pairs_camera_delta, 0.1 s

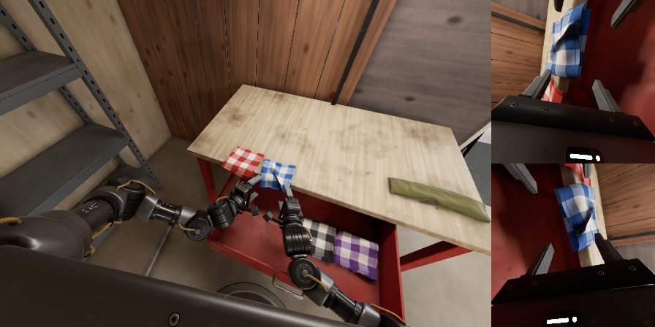R 150 128 735, -1 -53 85, 13 -84 -52, 79. L 44 95 761, 60 -35 71, -13 84 53, 79. Base. Camera 1459, 0 -64 -77

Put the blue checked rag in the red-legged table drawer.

R: position x=+1 y=-1 z=+1 rotation rx=+0.0 ry=-0.1 rz=+0.0 | L: position x=+1 y=-1 z=+1 rotation rx=-0.1 ry=+0.0 rz=+0.0 | base forward=+0 left=+0 turn_left=+0.0
